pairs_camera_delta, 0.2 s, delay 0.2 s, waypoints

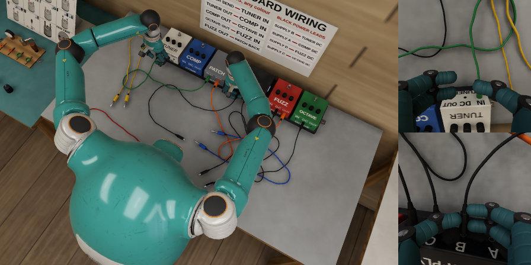R 161 -151 1413, 12 48 87, -91 -30 29, 6, tips 0 -12 129, 12 11 131, -12 10 130. L -183 -306 1386, -4 40 92, -80 -56 20, 20, tips 0 19 130, 12 -18 131, -12 -18 131. Base. Camera 2087, 4 -40 -91

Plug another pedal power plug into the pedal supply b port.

R: position x=+6 y=-7 z=+3 rotation rx=+0.2 ry=+0.2 rz=+0.0 grip=-6 thumb thumb_x=+0 thumb_y=+7 thumb_z=-4 index index_x=+0 index_y=-6 index_z=-3 middle middle_x=+0 middle_y=-6 middle_z=-3 | L: position x=+0 y=+1 z=+0 rotation rx=-0.1 ry=-0.3 rz=-0.2 thumb thumb_x=+0 thumb_y=+0 thumb_z=+0 index index_x=+0 index_y=+0 index_z=+0 middle middle_x=+0 middle_y=+0 middle_z=+0 | base forward=+0 left=+0 turn_left=+0.0
